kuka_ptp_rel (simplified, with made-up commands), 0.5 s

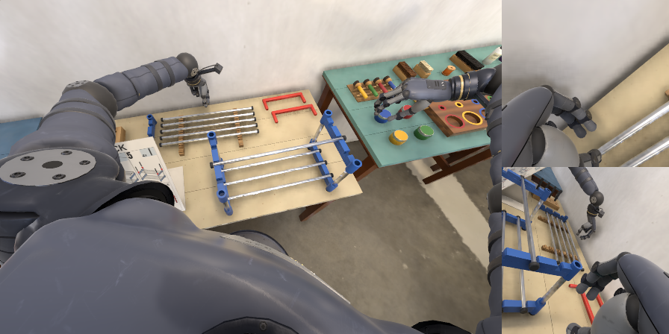R joints 70 24 -48 36 109 -95 -88, 640 -177 265, -4 34 -94, -11 93 34, 36, tips 15 21 124, 24 72 126, 6 72 125, -10 40 66, -21 39 60. L joints 55 56 -68 66 58 -58 48, 596 480 86, -19 -13 -97, -82 -53 23, 21, tips 15 -29 124, 24 -65 125, 6 -65 125, -10 -40 66, -22 -40 60. Torso joints 693. Base. Head 25 63. Camera 108 27 684, 41 19 -89, 42 -91 0

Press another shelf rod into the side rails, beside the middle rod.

R: PTP_REL {A1 0.05, A2 -0.07, A3 -0.02, A4 -0.15, A5 -0.02, A6 -0.02, A7 -0.06}
R: GRIP(35.9)
L: PTP_REL {A1 -1.85, A2 -1.90, A3 -0.10, A4 -3.28, A5 -0.86, A6 2.35, A7 0.58}
L: GRIP(21.2)
